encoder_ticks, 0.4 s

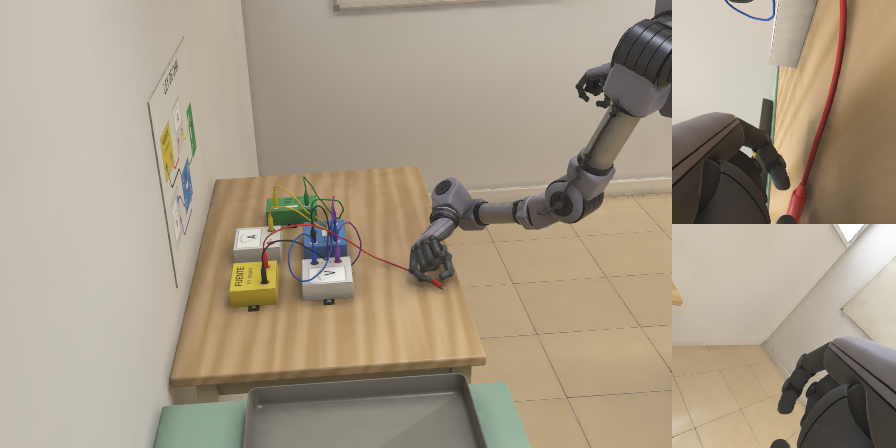R joints 1 13 131 0 -83 14, 470 -340 210, 21 -8 -97, 96 -16 22, 10, tips 16 28 109, 22 64 110, 5 43 74, -11 40 66, -27 37 60. L joints 19 -2 53 -60 -106 70, 388 397 13, -66 32 -68, -21 -95 -24, 10, tips 15 -29 108, 22 -64 110, 5 -43 74, -11 -40 66, -27 -38 59. Torso joints 599. Base. Camera -661 1637 918, 67 -61 -42, -69 -72 -6
2056,2201,3534,2045,1103,2212,10,16,28,109,22,64,110,5,43,74,-11,40,66,-27,37,60,2267,2024,2646,1363,846,2843,10,15,-29,108,22,-64,110,5,-43,74,-11,-40,66,-27,-38,59,599,0,0,2048

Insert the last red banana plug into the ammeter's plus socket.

2056,2201,3534,2046,1103,2212,11,16,28,108,23,64,110,5,43,74,-11,40,66,-27,37,59,2273,2025,2612,1370,858,2866,1,15,-33,108,21,-55,110,5,-43,74,-11,-40,66,-27,-38,60,599,0,0,2048
